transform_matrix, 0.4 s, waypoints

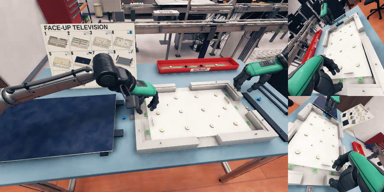R 487 -483 80, 1 0 -100, 38 93 1, 27, tips 15 26 125, 24 68 126, 7 68 126, -10 41 66, -21 39 60. L 418 -50 80, 0 -1 -100, -41 91 0, 26, tips 15 -26 124, 23 -68 125, 6 -68 125, -10 -41 66, -21 -39 60. Base. Head -6 40. Camera 131 -9 446, 69 -8 -72, -10 -99 1
right matrix: -0.925 0.379 0.008 0.487 0.379 0.925 0.004 -0.483 -0.006 0.007 -1.000 0.080; gripper: 0.027; thumb: 0.015 0.026 0.125; index: 0.024 0.068 0.126; middle: 0.007 0.068 0.126; ring: -0.010 0.041 0.066; little: -0.021 0.039 0.060
left matrix: -0.912 -0.411 -0.004 0.418 -0.411 0.912 -0.007 -0.050 0.006 -0.004 -1.000 0.080; gripper: 0.026; thumb: 0.015 -0.026 0.124; index: 0.023 -0.068 0.125; middle: 0.006 -0.068 0.125; ring: -0.010 -0.041 0.066; little: -0.021 -0.039 0.060
base: 0.000 0.000 0.000
head: -0.106 0.694

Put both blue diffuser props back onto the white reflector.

right matrix: -0.690 0.724 0.002 0.489 0.724 0.690 -0.004 -0.533 -0.005 -0.001 -1.000 0.080; thumb: 0.015 0.025 0.125; ring: -0.010 0.041 0.065
left matrix: -0.647 -0.762 -0.002 0.429 -0.762 0.647 -0.007 -0.016 0.007 -0.003 -1.000 0.080; index: 0.023 -0.067 0.125; ring: -0.010 -0.041 0.065
head: -0.104 0.691
